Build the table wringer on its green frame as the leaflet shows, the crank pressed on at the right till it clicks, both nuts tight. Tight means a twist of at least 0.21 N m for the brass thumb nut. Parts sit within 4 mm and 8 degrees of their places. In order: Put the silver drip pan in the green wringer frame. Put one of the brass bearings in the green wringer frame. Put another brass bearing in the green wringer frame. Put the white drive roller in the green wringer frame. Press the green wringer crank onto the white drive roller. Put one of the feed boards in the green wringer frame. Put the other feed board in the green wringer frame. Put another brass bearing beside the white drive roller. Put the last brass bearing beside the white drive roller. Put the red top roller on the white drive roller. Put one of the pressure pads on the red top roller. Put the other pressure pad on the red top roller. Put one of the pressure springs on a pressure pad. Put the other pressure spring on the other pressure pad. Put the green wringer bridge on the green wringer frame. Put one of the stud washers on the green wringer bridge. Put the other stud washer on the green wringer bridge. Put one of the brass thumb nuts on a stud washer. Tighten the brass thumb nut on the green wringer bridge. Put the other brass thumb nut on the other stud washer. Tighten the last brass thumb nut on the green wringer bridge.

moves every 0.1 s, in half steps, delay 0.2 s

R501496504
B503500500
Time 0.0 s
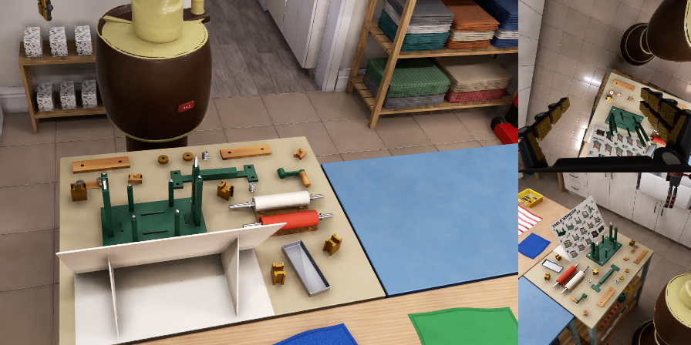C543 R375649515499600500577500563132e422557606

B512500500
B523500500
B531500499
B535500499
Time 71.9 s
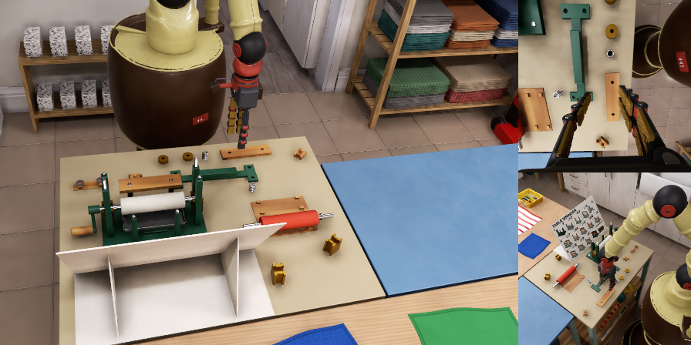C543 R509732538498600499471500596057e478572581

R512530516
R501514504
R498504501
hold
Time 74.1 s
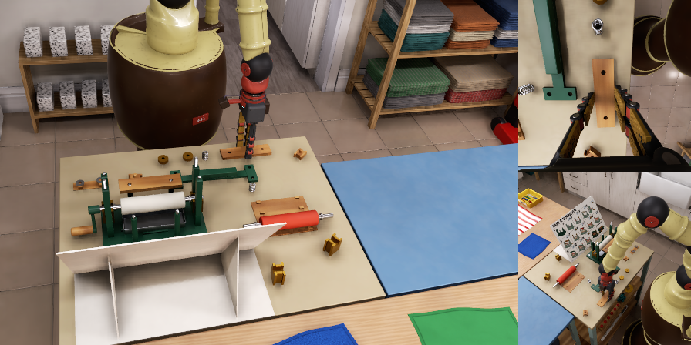C543 R513746543499600500471500596039e487581575

R490410483
R479400473
R472398453
R465406441
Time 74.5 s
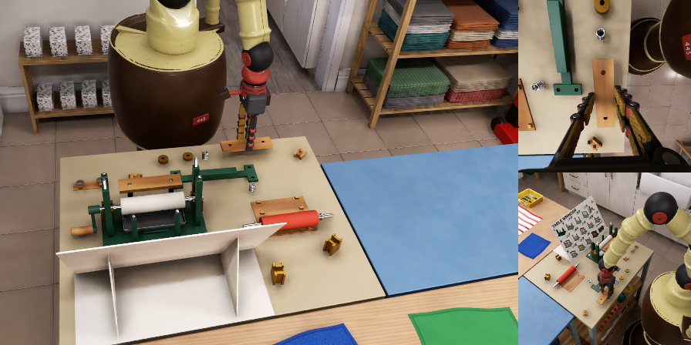C543 R512733541500600499471501596039e478571582

R461416432
R457422427
R454428422
R451432419
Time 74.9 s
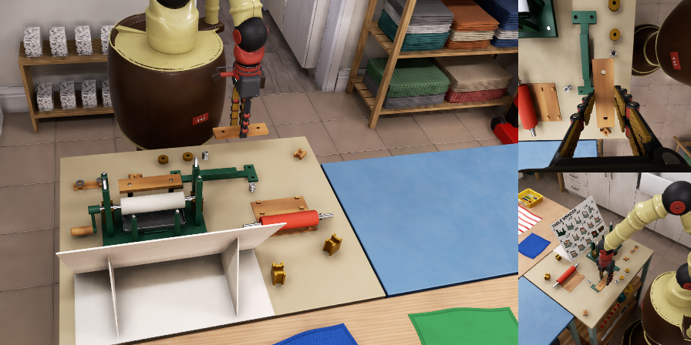C543 R505714529500600500471500596039e468565586

R449438416498502501500
R448444414
R446450413
R447452410
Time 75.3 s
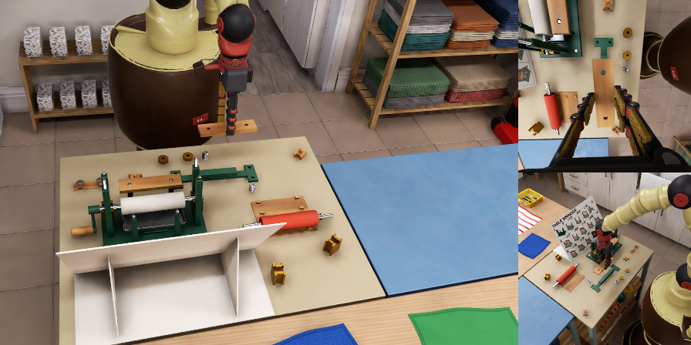C543 R495701512500600500472500596039e463564584

R446460408
R444466407
R443474405
R445482404
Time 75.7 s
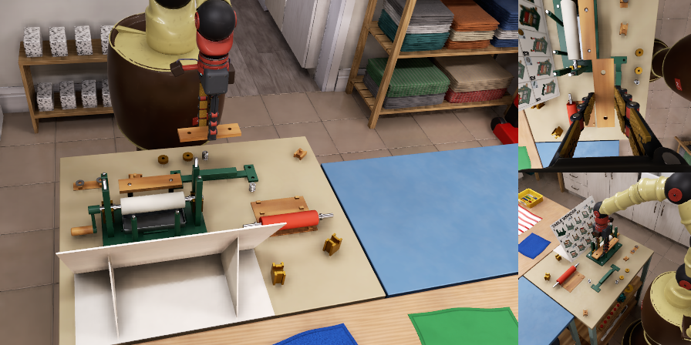C543 R484693493500600500472500596039e460565575

R443494405498502501500
R444506407
R447524410
R452542416
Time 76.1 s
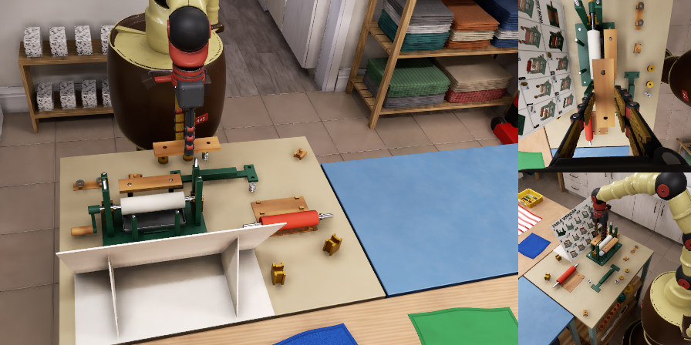C543 R472690473499600501473499596039e457571561

R458566431
R469580449
R480580470
R492568486
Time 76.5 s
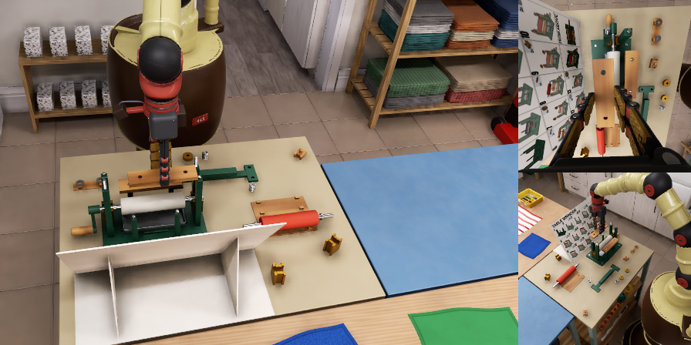C543 R462701456499600501473499596039e455583546

R499550498
R501534504
R501522504
R500516503
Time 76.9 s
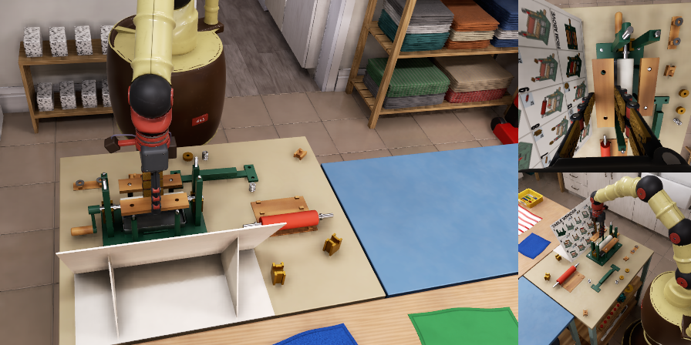C543 R460715452499600500473500596039e455588541

R500508503
hold
hold
hold
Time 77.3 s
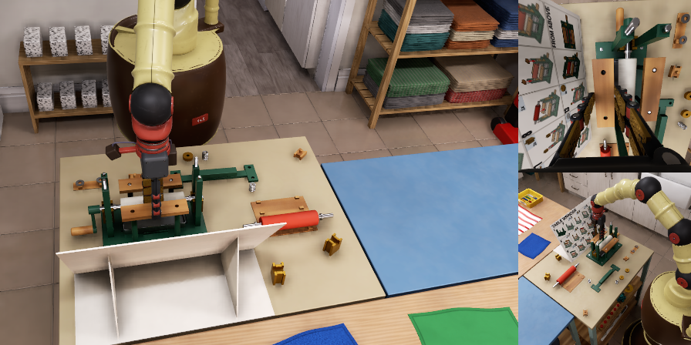C543 R460718452499600500473500596039e455590540

hold
hold
R504496505
hold
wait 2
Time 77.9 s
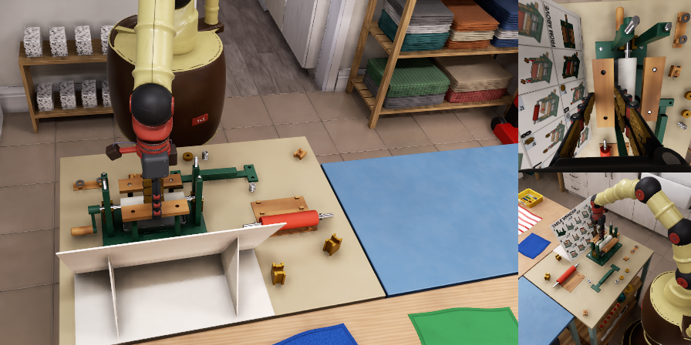C543 R460718453499600500473500596039e455589540

hold
R500498503
R499502506
R499504506
R500506503
R501506502
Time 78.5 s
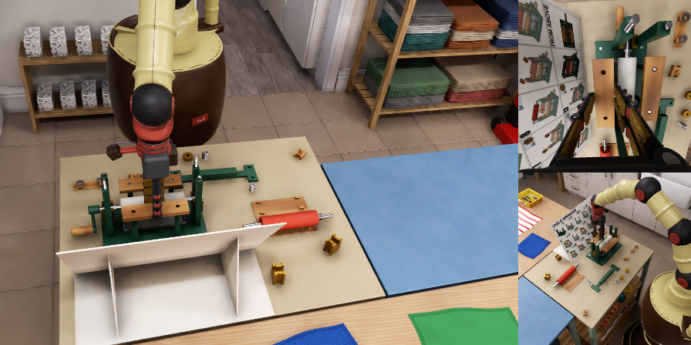C543 R460719453499600500473500596039e455590540

R501506502
R501506504
R501504504
R501502504
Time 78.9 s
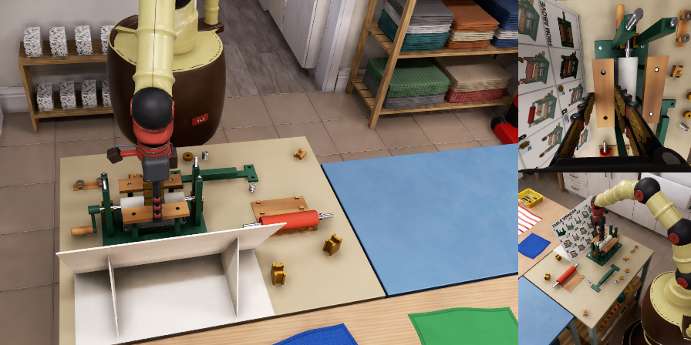C543 R460721453499600500473500596039e455591539

hold
hold
hold
R500496503500500500515
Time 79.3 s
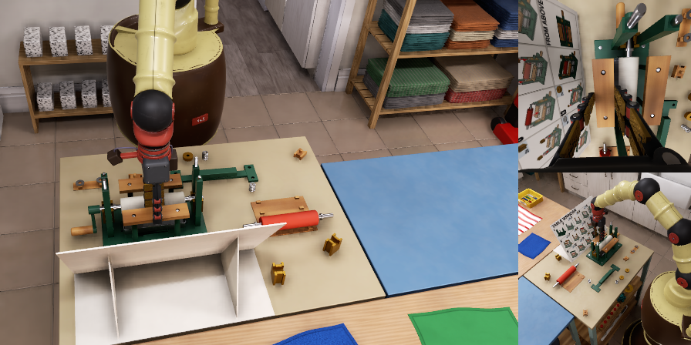C543 R460722453499600500473500596039e455591539

R500496503500500500508
hold
hold
hold
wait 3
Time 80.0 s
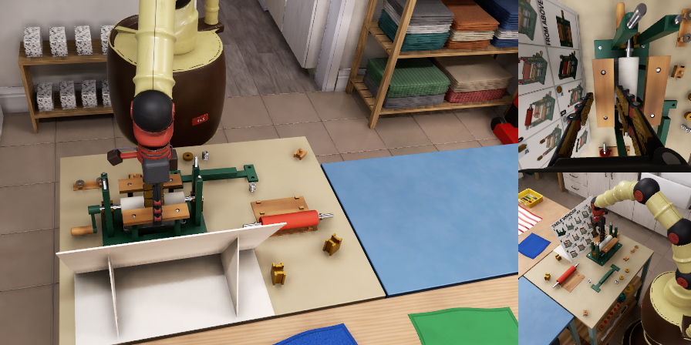C543 R460722453499600500473500596047e455591538

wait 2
R501466504500500500495
R505434504
R525406503497496500500
R550406507500492500500
R579424505500488500500
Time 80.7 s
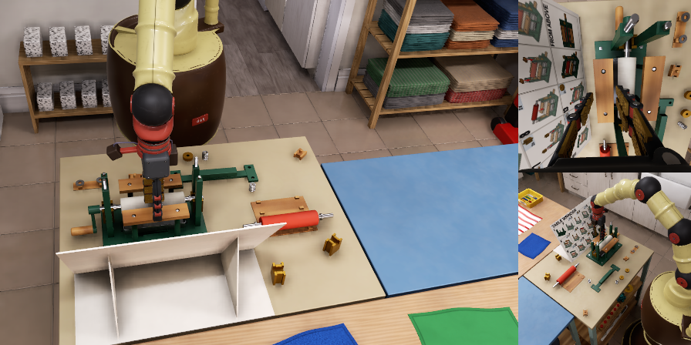C543 R461714453499600500472500596047e456586543

R601452504500486500500
R613478507503486500500
R616492507503486500500
R616502507500484500500
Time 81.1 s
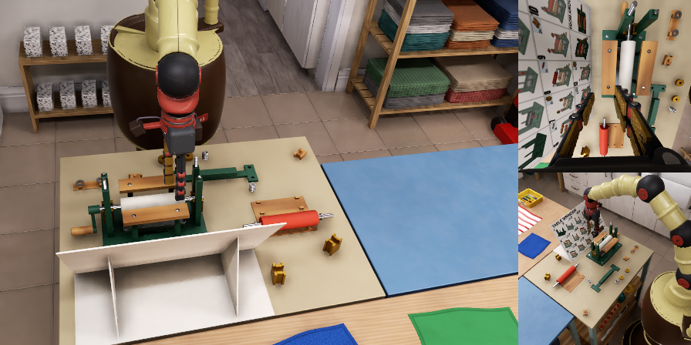C543 R478700454499600499464501593042e464583546

R614508509499484498500
R614514509499484498500
R614520509500482497500
R614526509500482497500
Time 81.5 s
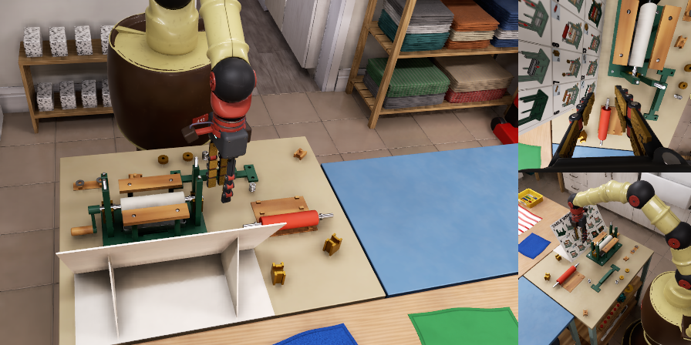C543 R503702454498600500454500589042e475587545

R613530507499482498500
R612532508499484498500
R609536508499484498500
R606540508499484498500
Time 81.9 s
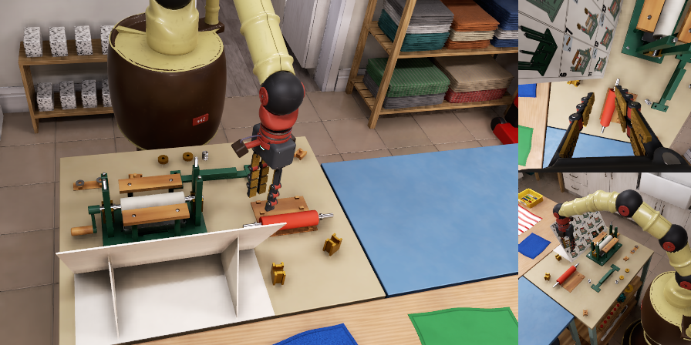C543 R527708455498600500443499582042e488596542

R606542508499484498500
R605546506499486498500
R600552507499488498500
R588558506498488497500
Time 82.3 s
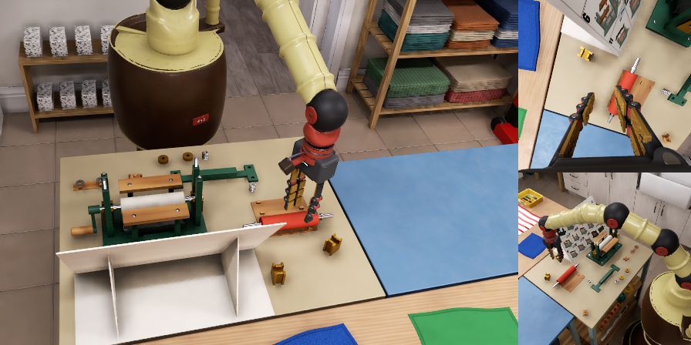C543 R550717456498600500434499575042e501608539

R572556506499490496500
R545546503500494497500
R520532500499496498500
R504514499
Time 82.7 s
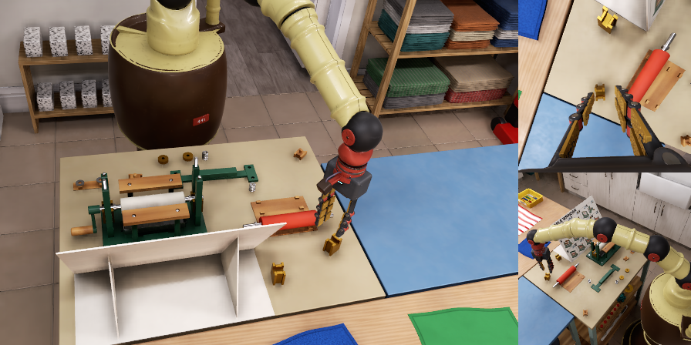C543 R568729457499600500429499570042e511622536

hold
R496496501
hold
hold
